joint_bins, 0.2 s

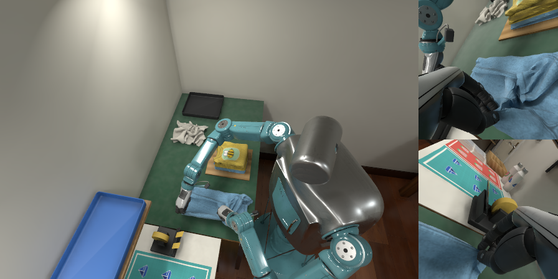R joints 66 46 -73 91 67 -38 1, 573 -168 58, 10 9 -99, 73 67 14, 0, tips 16 42 122, 22 54 124, 4 53 123. L joints 54 16 -66 116 41 -80 19, 384 -53 97, -2 3 -100, -47 88 3, 0, tips 16 -42 122, 21 -56 124, 4 -55 124. Torso joints 282. Base. Camera 502 310 1195, -11 -61 -78, -97 25 -5

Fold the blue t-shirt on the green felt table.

127 133 129 129 139 134 116 0 128 128 128 128 128 128 128 128 128 131 121 126 123 133 127 122 0 128 128 128 128 128 128 128 128 128 128 128 128 128
